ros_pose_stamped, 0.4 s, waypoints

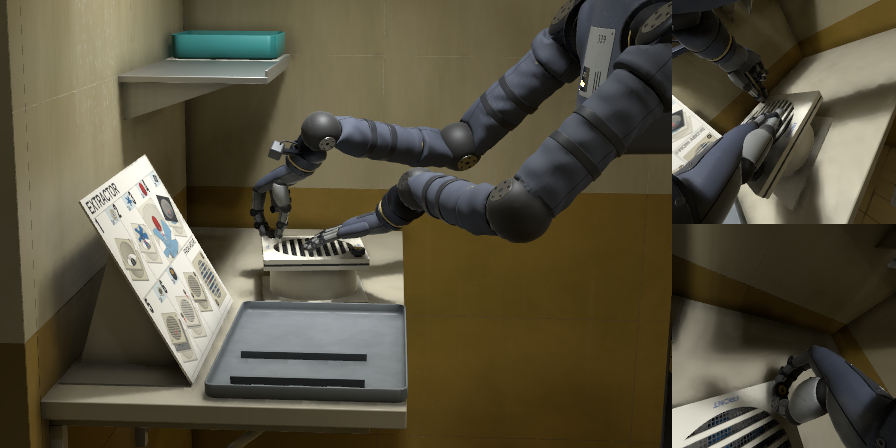R 635 -283 101, 1 1 -100, 72 -69 0, 17, tips 16 30 124, 24 61 125, 6 62 126, -10 43 56, -22 42 51. L 482 -161 51, 8 -19 -98, -77 61 -19, 30, tips 55 -104 75, 27 -144 97, 5 -153 102, -17 -145 97, -40 -122 85. Camera 710 1783 563, -9 -97 -21, -100 9 1
right_pose: {position: {x: 0.6354, y: -0.2833, z: 0.1009}, orientation: {x: -0.920, y: -0.392, z: -0.006, w: 0.000}}
right_gripper: {position: 0.0171}
right_thumb: {thumb_x: 0.0155, thumb_y: 0.0298, thumb_z: 0.1243}
right_index: {index_x: 0.0236, index_y: 0.0615, index_z: 0.1250}
right_middle: {middle_x: 0.0062, middle_y: 0.0624, middle_z: 0.1258}
right_ring: {ring_x: -0.0100, ring_y: 0.0430, ring_z: 0.0556}
right_little: {little_x: -0.0219, little_y: 0.0421, little_z: 0.0507}
left_pose: {position: {x: 0.4823, y: -0.1614, z: 0.0511}, orientation: {x: 0.427, y: -0.898, z: 0.105, w: 0.003}}
left_gripper: {position: 0.0296}
left_thumb: {thumb_x: 0.0550, thumb_y: -0.1039, thumb_z: 0.0745}
left_index: {index_x: 0.0267, index_y: -0.1438, index_z: 0.0968}
left_middle: {middle_x: 0.0046, middle_y: -0.1532, middle_z: 0.1018}
left_ring: {ring_x: -0.0175, ring_y: -0.1451, ring_z: 0.0974}
left_little: {little_x: -0.0396, little_y: -0.1225, little_z: 0.0854}

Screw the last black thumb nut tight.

right_pose: {position: {x: 0.6355, y: -0.2840, z: 0.0997}, orientation: {x: -0.968, y: -0.253, z: 0.001, w: -0.001}}
right_gripper: {position: 0.0028}
right_thumb: {thumb_x: 0.0156, thumb_y: 0.0418, thumb_z: 0.1213}
right_index: {index_x: 0.0226, index_y: 0.0565, index_z: 0.1240}
right_middle: {middle_x: 0.0062, middle_y: 0.0544, middle_z: 0.1228}
right_ring: {ring_x: -0.0103, ring_y: 0.0426, ring_z: 0.0557}
right_little: {little_x: -0.0215, little_y: 0.0422, little_z: 0.0505}
left_pose: {position: {x: 0.4797, y: -0.1593, z: 0.0420}, orientation: {x: 0.430, y: -0.899, z: 0.087, w: 0.017}}
left_gripper: {position: 0.0281}
left_thumb: {thumb_x: 0.0550, thumb_y: -0.1034, thumb_z: 0.0752}
left_index: {index_x: 0.0268, index_y: -0.1441, index_z: 0.0964}
left_middle: {middle_x: 0.0046, middle_y: -0.1490, middle_z: 0.1069}
left_ring: {ring_x: -0.0179, ring_y: -0.1337, ring_z: 0.1082}
left_little: {little_x: -0.0396, little_y: -0.1218, little_z: 0.0858}
